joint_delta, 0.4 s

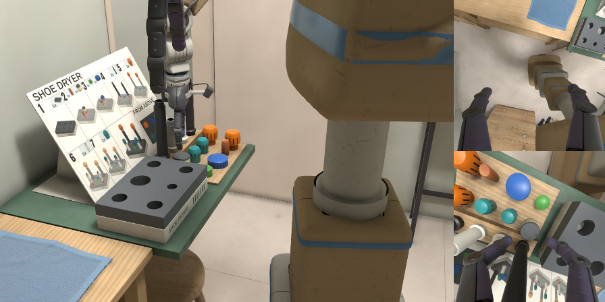R joints 72 44 -122 74 -43 -1 30, 361 -408 101, 0 0 -100, -7 100 0, 57, tips 0 -37 146, 0 36 147. L joints 128 36 -90 134 -84 37 -80, 266 222 502, 0 0 -100, 0 -100 0, 126, tips 0 75 146, 0 -74 147. Torso joints 666. Base. Camera 169 769 666, 5 -89 -45, -100 -6 -1

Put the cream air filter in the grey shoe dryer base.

R478486500469518505492499t500500500i500501500
